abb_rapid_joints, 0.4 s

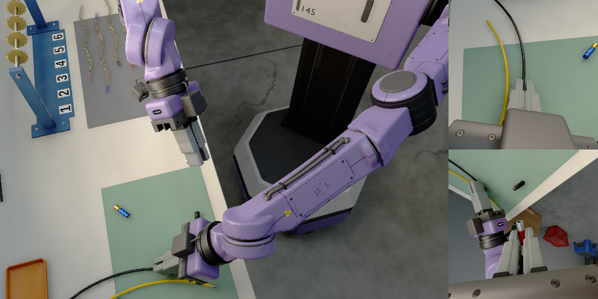R joints 131 41 50 101 122 43 112, 574 -82 946, 33 56 -76, -93 5 -37, 9. L joints 91 -6 58 26 -15 -48 -41, 739 -61 821, 38 -60 -71, -88 -47 -7, 4. Torso joints 620. Camera 884 144 1571, -47 -26 -84, -49 87 0
T_ROB_R: MoveAbsJ [130.7,40.6,50.4,101.2,121.7,42.6,112.3], vmax, fine, tool0;
T_ROB_R: g_MoveTo 9.0;
T_ROB_L: MoveAbsJ [91.1,-5.6,57.9,25.6,-15.1,-48.2,-40.6], vmax, fine, tool0;
T_ROB_L: g_MoveTo 3.8;
Set_torso [619.9];

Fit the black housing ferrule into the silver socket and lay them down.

T_ROB_R: MoveAbsJ [126.7,44.8,53.8,103.6,121.4,35.6,105.0], vmax, fine, tool0;
T_ROB_R: g_MoveTo 0.0;
T_ROB_L: MoveAbsJ [101.8,1.9,55.0,43.5,-16.2,-43.3,-34.3], vmax, fine, tool0;
T_ROB_L: g_MoveTo 0.0;
